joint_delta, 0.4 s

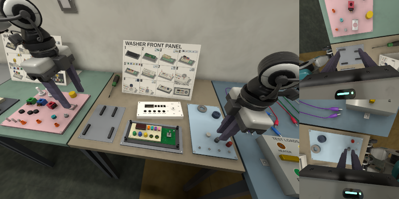R joints 117 59 -117 124 -81 80 -24, 373 -250 68, 0 0 -100, -100 10 0, 17. L joints 125 54 -118 98 -70 88 -57, 462 305 148, 0 0 -100, 99 -10 0, 77. Torso joints 280. Base. Camera 151 3 452, 71 3 -70, 4 -100 0

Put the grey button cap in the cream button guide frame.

R475497490500473479506500 B500500500
